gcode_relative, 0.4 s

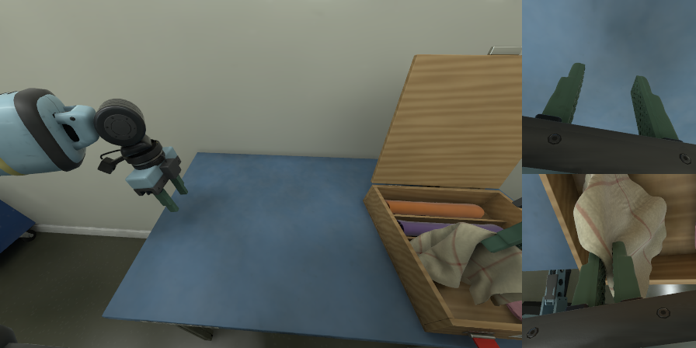R 385 -392 155, -1 26 -97, 1 -97 -26, 9. L 477 244 105, -1 -17 -98, 100 1 -1, 46. Base. Head 5 42. Camera 207 7 449, 74 6 -67, 9 -100 0

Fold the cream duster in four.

T1 G91 G1 X8.4 Y43.6 Z55.0 A-0.7 B0.2 C0.0 S5.0
T2 G91 G1 X7.9 Y-5.8 Z6.7 A-8.4 B-0.3 C0.0 S46.4
